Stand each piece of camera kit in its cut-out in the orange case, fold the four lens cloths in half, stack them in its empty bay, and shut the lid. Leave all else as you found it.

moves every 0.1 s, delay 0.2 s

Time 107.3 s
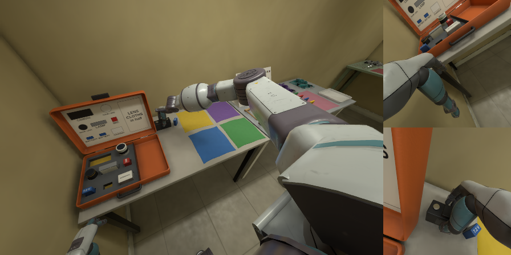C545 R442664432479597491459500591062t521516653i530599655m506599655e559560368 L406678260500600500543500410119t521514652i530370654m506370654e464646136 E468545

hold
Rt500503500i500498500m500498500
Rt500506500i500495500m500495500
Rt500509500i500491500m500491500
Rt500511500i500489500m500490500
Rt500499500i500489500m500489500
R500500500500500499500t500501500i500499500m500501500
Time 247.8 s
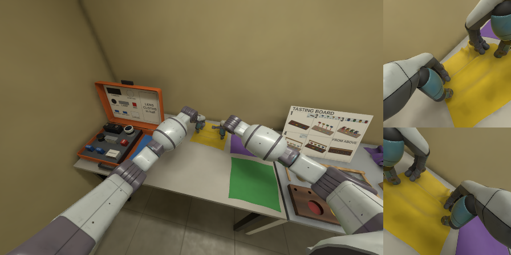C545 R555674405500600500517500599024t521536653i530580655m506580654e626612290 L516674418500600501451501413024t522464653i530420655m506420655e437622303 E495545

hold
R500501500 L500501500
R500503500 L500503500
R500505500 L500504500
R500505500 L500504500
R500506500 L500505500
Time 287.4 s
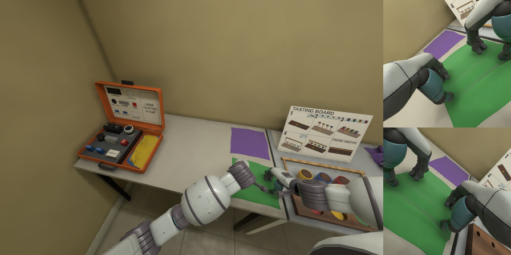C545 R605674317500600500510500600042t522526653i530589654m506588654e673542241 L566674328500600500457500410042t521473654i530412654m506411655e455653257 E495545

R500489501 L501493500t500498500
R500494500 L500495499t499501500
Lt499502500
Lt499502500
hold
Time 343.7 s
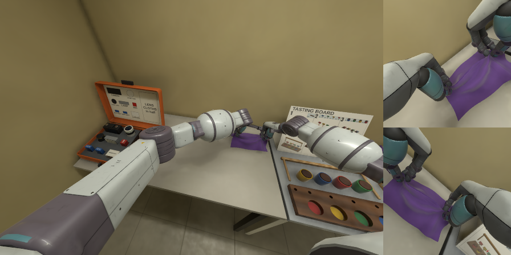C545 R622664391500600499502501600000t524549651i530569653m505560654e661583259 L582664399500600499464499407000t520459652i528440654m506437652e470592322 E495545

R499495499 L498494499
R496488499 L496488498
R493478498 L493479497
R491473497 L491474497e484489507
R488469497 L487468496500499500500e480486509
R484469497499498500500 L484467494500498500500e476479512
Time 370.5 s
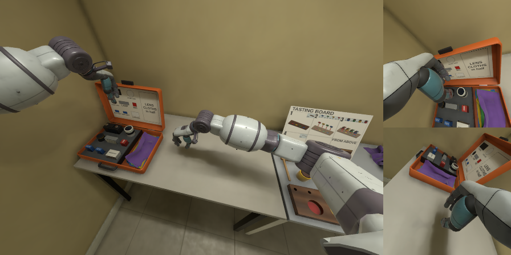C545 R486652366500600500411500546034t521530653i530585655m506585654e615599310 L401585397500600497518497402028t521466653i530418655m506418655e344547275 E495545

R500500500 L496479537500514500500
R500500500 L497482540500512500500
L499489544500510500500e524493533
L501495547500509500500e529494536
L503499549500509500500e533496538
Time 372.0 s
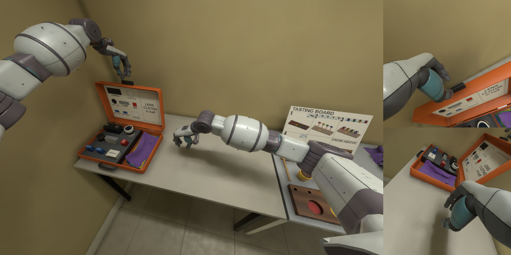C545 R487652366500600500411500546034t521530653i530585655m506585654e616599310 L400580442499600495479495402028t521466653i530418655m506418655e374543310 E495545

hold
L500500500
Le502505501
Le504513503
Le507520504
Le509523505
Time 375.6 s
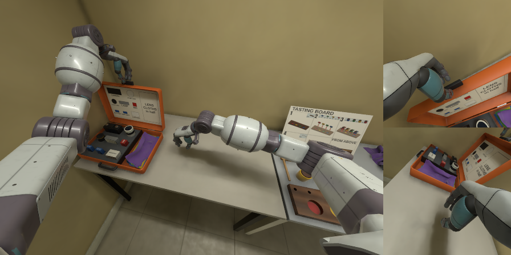C545 R487653366500600500411500546034t521530653i530585655m506585654e616599310 L400586441498600494478494403028t521466653i530418655m506418655e397577318 E495545

L499505499
L500503499
hold
L500500500
L500501500
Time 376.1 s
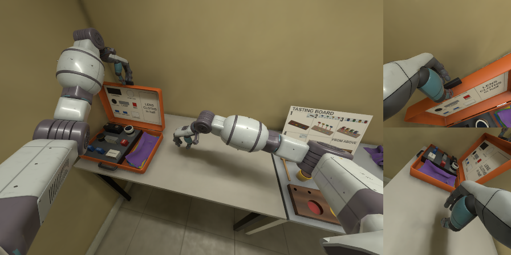C545 R487653366500600500411500546034t521530653i530585655m506585654e616599310 L400588441499600494478494403028t521466653i530418655m506418655e397579318 E495545

hold
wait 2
Lt500497500i500505500m500504500
Lt500496500i500506500m500505500
Lt500496500i500506500m500505500
Lt500496500i500506500m500505500
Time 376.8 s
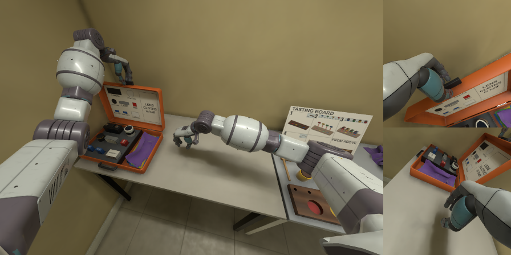C545 R487653366500600500411500546034t521530653i530585655m506585654e616599310 L400588441499600494478494403023t522464653i530422655m506421655e397579318 E495545

Lt500497500i500506500m500505500
Lt500497500i500506500m500505500
Lt500496500i500507499m500505499
Li500501499m500501499
Lt500501500i500502499m500501500
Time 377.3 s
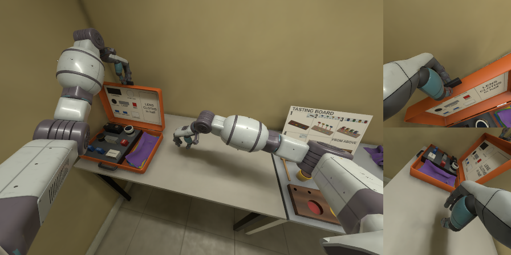C545 R487653366500600500411500546034t521530653i530585655m506585654e616599310 L400588441499600494478494403010t522459653i530429655m506428655e397579318 E495545

Lt500497499i500504499m500501500
Lt500493498i500508498m500503499
Lt501490497i500509497m500504498
hold
Lt501490497
Lm500503499
hold
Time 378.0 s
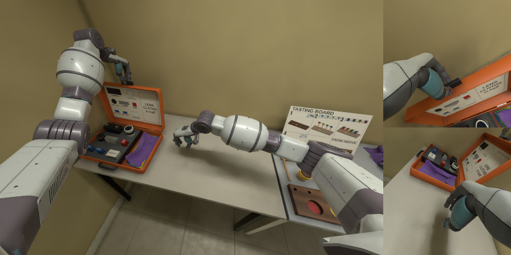C545 R487653366500600500411500546034t521530653i530585655m506585654e616599310 L400588441499600494478494403008t522458653i530431655m506429654e397579318 E495545

hold
L499498495502500499500
L498497490503500499500
L496495483505500499500
L495494479506500499500
L495495474507500498500
L494495472507500498500
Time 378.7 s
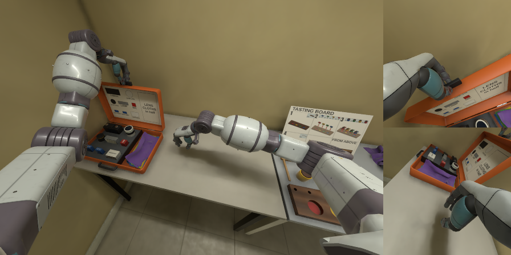C545 R487653366500600500411500546034t521530653i530585655m506585654e616599310 L398586435500600501478501402008t522458653i530431655m506429654e393586312 E495545

L494496471507500498500
L494496471507500498500
L494497470507500498500
L495498470507500498500
L495499470507501498500
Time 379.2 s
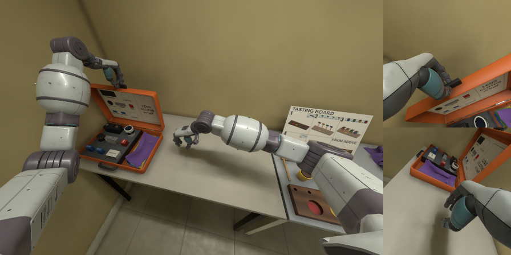C545 R487653366500600500411500546034t521530653i530585655m506585654e616599310 L395585421503599515479515403008t521458653i530431655m506429654e385600298 E495545

L495500471507501498500
L495501471508500498500
L495502470508500498500
L496504470507500498500
L495505470507501498500
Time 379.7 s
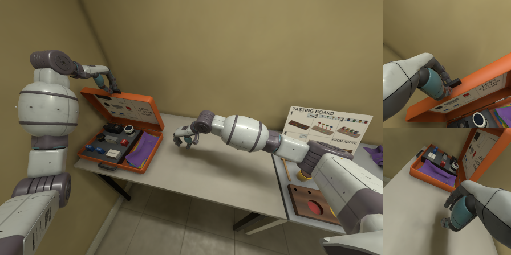C545 R487653366500600500411500546034t521530653i530585655m506585654e616599310 L392585407506596529480529407008t521458653i530431655m506429654e380613282 E495545

L496506471507501498500
L496507471508500498500e502525468
L496508472507500498500
L496509473507500498500
L498507478506501498500t504490497
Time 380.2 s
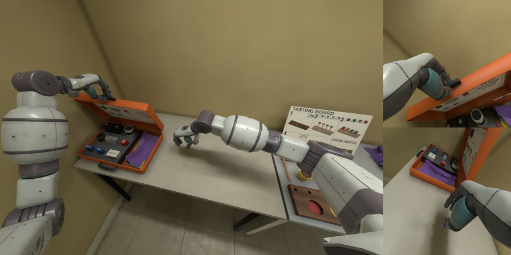C545 R487653366500600500411500546034t521530653i530585655m506585654e616599310 L389589392509590543481544412008t520458653i530431655m506429654e379625265 E495545

L499506483505501498500
L500504489
L501502494501500500500
hold
hold
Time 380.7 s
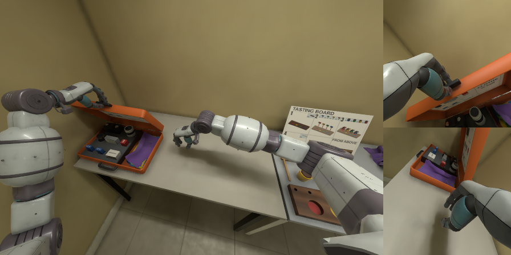C545 R487652366500600500411500546034t521530653i530585655m506585654e616599310 L387591386511587549481550415008t521459653i530431655m506430654e380631254 E495545

hold
L501501497501500499500
L499504492502500499500
L497507487503500499500
L496509484505500499500
L495512481506500499500
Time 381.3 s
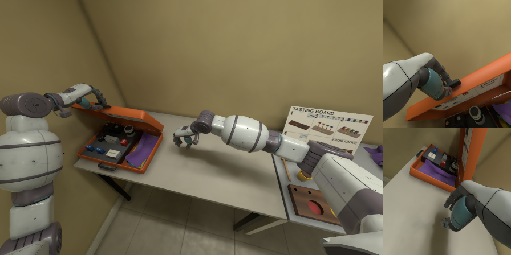C545 R487653366500600500411500546034t521530653i530585655m506585654e616599310 L386593383511585551482552417008t521459653i530431654m506430654e381634250 E495545

L495514479507500498500
L495515479507500498500t504489497i499507498e516517469
L495516479507501498500e517517470
L495517480506501499500
L495518480506500499500
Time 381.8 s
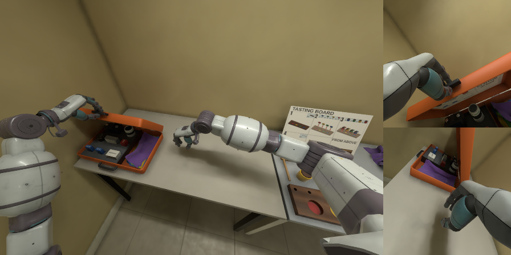C545 R487652366500600500411500546034t521530653i530585655m506585654e616599310 L384599373514578561483563424008t521459653i530431655m506430654e388642235 E495545

L496518481507500498500
L496519481507500498500
L497520482507500498500
L497520483507500499500
L497521483506500499500
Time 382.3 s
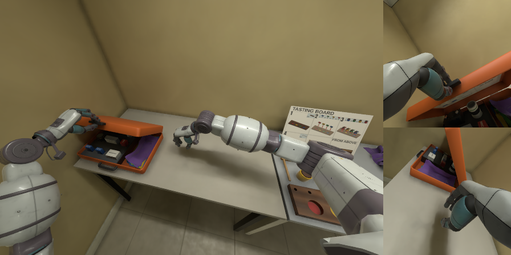C545 R487652366500600500411500546034t521530653i530585655m506585654e616599310 L381607363516569570485572432008t521459653i530431655m506430654e396649219 E495545

L497521484506500498500e522509477
L497522485507500498500
L498522486507500498500
L498523486507500499500
L498524487507501499500
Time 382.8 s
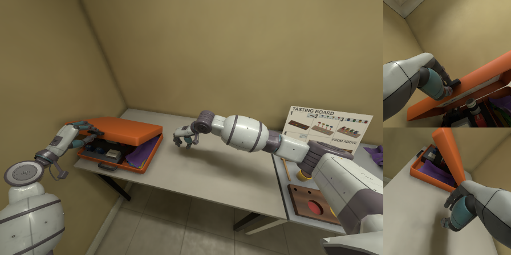C545 R487652366500600500411500546034t521530653i530585655m506585654e616599310 L379617355517559579487580442008t521459653i530431655m506430654e407653207 E495545

L498524487507501498500
L499523489506500498500
L500520492505500499500
L500515494504500499500e510501494
L501510497e498498491
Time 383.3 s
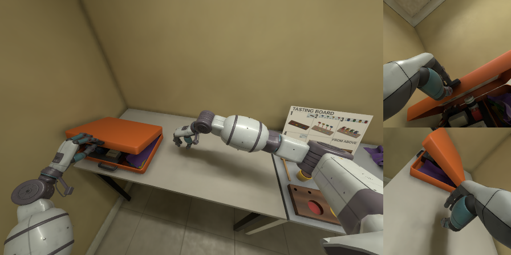C545 R487652366500600500411500546034t521530653i530585655m506585654e616599310 L377628348518548586490588453008t521459653i530432655m506430654e420656202 E495545

L501506500e492497491
L502503501500501500500t505488497m500501500e493498495
L502501502e497499499
hold
hold
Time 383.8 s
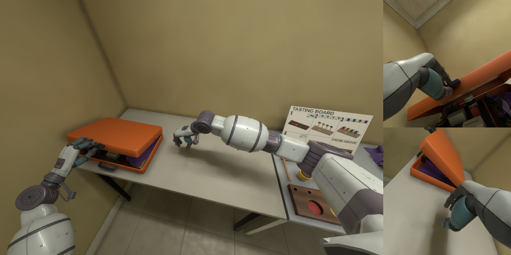C545 R487652366500600500411500546034t521530653i530585655m506585654e616599310 L377630347519547586490588454008t522460653i530432655m506430654e419656199 E495545

hold
L501503500500500500500
L501506498501500500500
L500511496503500499500e504501496
L499513495504501499500e500499492
L499517494505501499500e499498491
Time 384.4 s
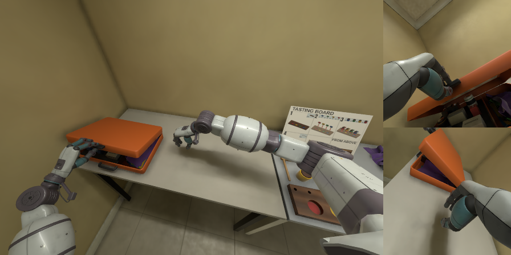C545 R487653366500600500411500546034t521530653i530585655m506585654e616599310 L377631346519546587490589455008t522460653i530432655m506430654e421656198 E495545

L499517495505500499500e501498493
L499520494505500499500e502499493
L499520495505500499500e502500495
L499520495505500499500e501500496
L499520496505500499500e501500497
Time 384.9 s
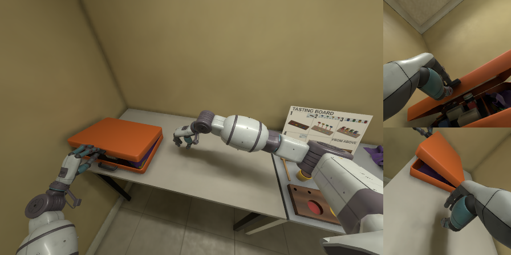C545 R487653366500600500411500546034t521530653i530585655m506585654e616599310 L376640343520537591492593464008t522460653i530432655m506430654e421656194 E495545

L499520496505500499500e506502503
L499519496505500499500
L500516498504500499500
L500512499503500499500t502487497
L500508499
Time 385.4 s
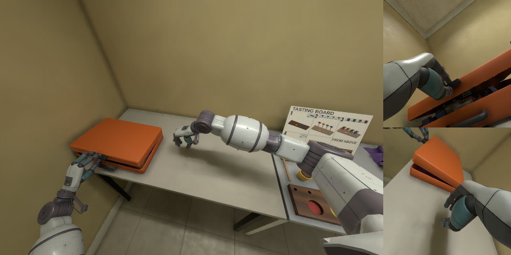C545 R487652366500600500411500546034t521530653i530585655m506585654e616599310 L375650340520527594494596474008t523460653i530432655m506430654e426657196 E495545

L500504500
L500501501
hold
hold
L500501501500500500500
L500502501
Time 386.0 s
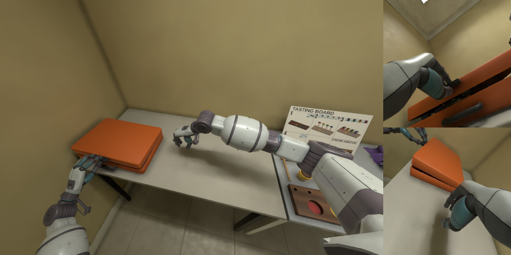C545 R487652366500600500411500546034t521530653i530585655m506585654e616599310 L375652340521526594495597475008t522460654i530432655m506430654e427657197 E495545

L500503501501500500500
L500504501
L500504501
L500504501500500500500
L500504501501500500500
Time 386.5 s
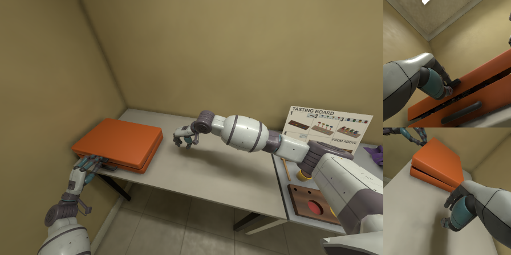C545 R487652366500600500411500546034t521530653i530585655m506585654e616599310 L375653340521524595495597477008t522459653i530431655m506430654e428658198 E495545

L500505501
L500505501
L500506501500500500500
L500506501
L500500501
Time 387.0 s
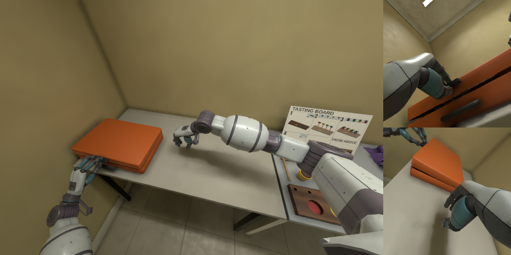C545 R487652366500600500411500546034t521530653i530585655m506585654e615599310 L375654340521522595495597478008t523458653i530430655m506429654e429658200 E495545

hold
Lt501490496
hold
hold
hold
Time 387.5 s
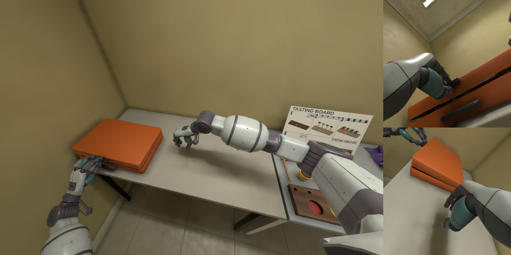C545 R487652366500600500411500546034t521530653i530585655m506585654e616599310 L375654340521522595495598479008t522458653i530430655m506429654e429658200 E495545

L500502501t501488496i499510496
L500503501t502480493i499515494m501505498
Lt503474490i499519492m501507497
L500504501t503474490
L500504501t503474490
L500505501
hold
L500505501
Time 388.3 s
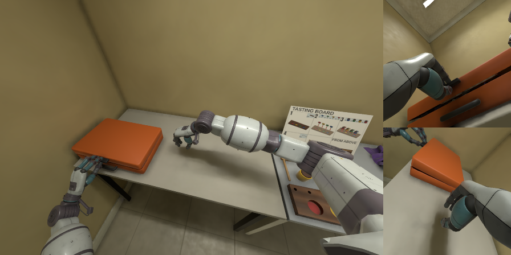C545 R487652366500600500411500546034t521530653i530585655m506585654e615599310 L375654340521521595495598479007t522457652i529430655m506429654e429658201 E495545

L500505501
L500506501
L500506501
L500506501
L500506501
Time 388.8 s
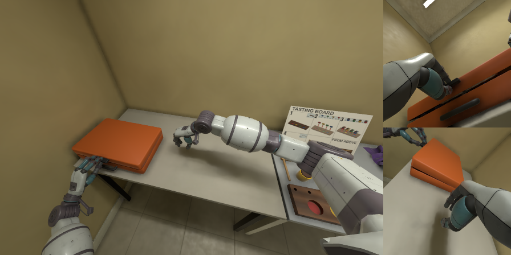C545 R487652366500600500411500546034t521530653i530585655m506585654e615599310 L375655340521521596495598480007t522456652i529430655m506429654e429658201 E495545

L500507502
hold
L500506502
L500506502
L500506502
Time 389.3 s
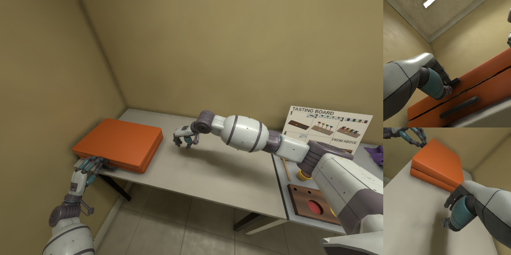C545 R487652366500600500411500546034t521530653i530585655m506585654e615599310 L375656340521521596495598480007t522457652i529430655m506429654e429658201 E495545

L500506502
L500506502
L500506502
L500506502
L500506502
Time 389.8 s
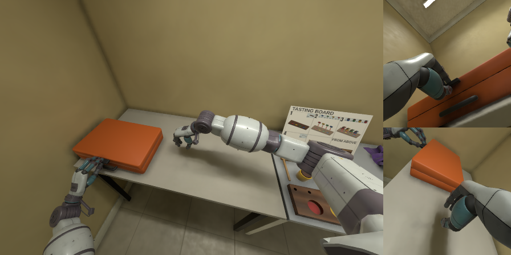C545 R487652366500600500411500546034t521530653i530585655m506585654e615599310 L375657340521521596495598480007t522457652i529430655m506429654e430658202 E495545

hold
Lt502475490i500520492m500508497
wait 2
L500504502t501485495i501512496m500505498
L500503502t500497500i500502500m500501500
L500501501t500501500i500499500m500499500
L500500501
Lt500500499i500500499m501499499
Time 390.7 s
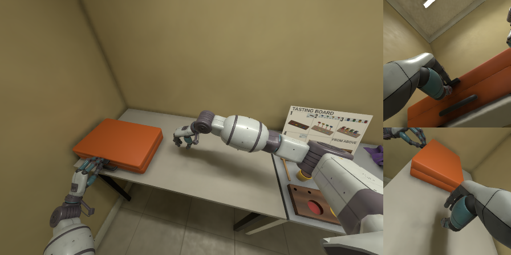C545 R487652366500600500411500546034t521530653i530585655m506585654e616599310 L375657339521521595495598479009t522457653i529428656m505428655e430658201 E495545

L500500501t500500499i500499500
Lt500503500i500496500m500496500
L500500500t500507500i500490499m500492500
Lt500508500i501492499
Lt500504501i501496500
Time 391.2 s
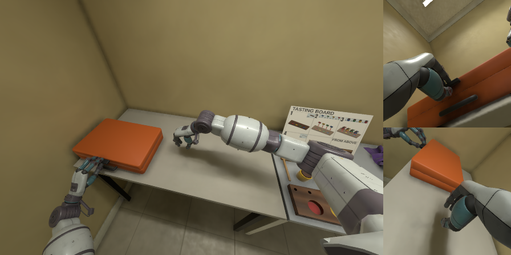C545 R487652366500600500411500546034t521530653i530585655m506585654e616599310 L375657339521522595495597478018t521462653i529424655m506424654e430658201 E495545

Lt500500501m500499501
L500500498t500503500i500496500m500496500
L499500496t500507500i500493500m500492500
L498499492t500509500i500491500m500491500
L497498489
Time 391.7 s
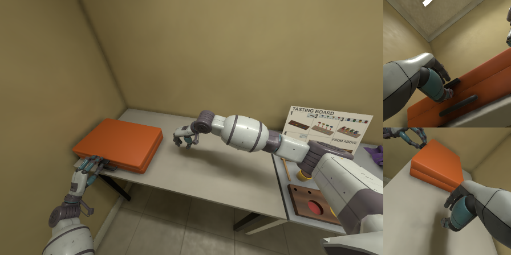C545 R487652366500600500411500546034t521530653i530585655m506585654e616599310 L375657339521522595495597478032t521468653i530416654m506416654e430658200 E495545

L497498485
L497497484e498497486
L497496483
L497493484
L498492485
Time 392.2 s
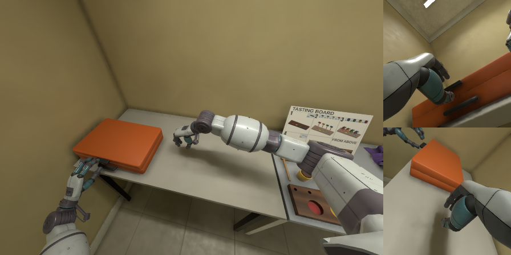C545 R487652366500600500411500546034t521530653i530585655m506585654e616599310 L373656333521523595495597478044t521475653i530410655m506410654e429657194 E495545

L499489487
L499488487
L500486488
L500487488
L501486488
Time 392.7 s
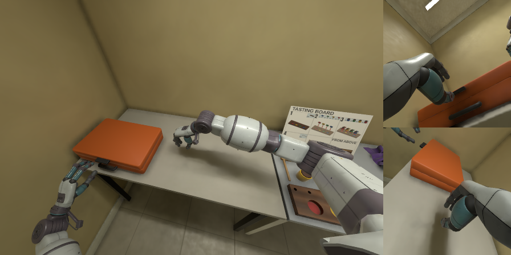C545 R487652366500600500411500546034t521530653i530585655m506585654e616599310 L373650325521523595495597478044t521475653i530410655m506410654e430656188 E495545

L500487489
L500488490e498497488
L500491491
L500493493
L500495496
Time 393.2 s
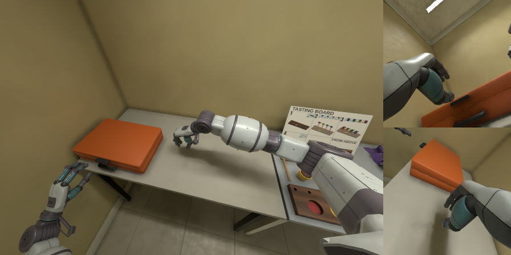C545 R487652366500600500411500546034t521530653i530585655m506585654e616599310 L373643319521523595495597478045t521475653i530410655m506410654e430654182 E495545

L500498498
hold
L500500500
hold
hold
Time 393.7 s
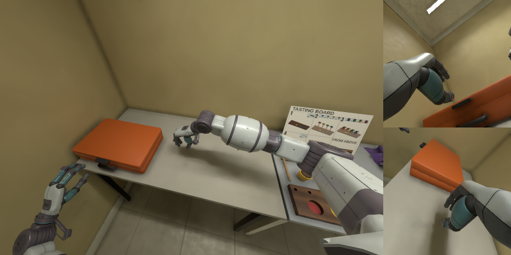C545 R487652366500600500411500546034t521530653i530585655m506585654e616599310 L373642318521522595495597478045t521475653i530410655m506410654e431654181 E495545

hold
hold
hold
hold
hold
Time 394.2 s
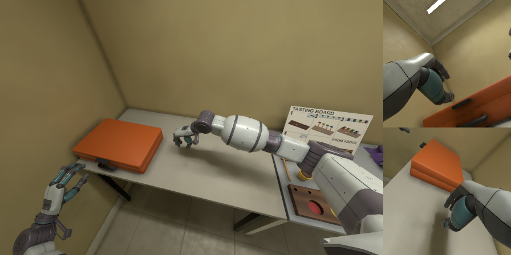C545 R487652366500600500411500546034t521530653i530585655m506585654e616599310 L373642318521522595495597478045t521475653i530410655m506410654e431654181 E495545

done
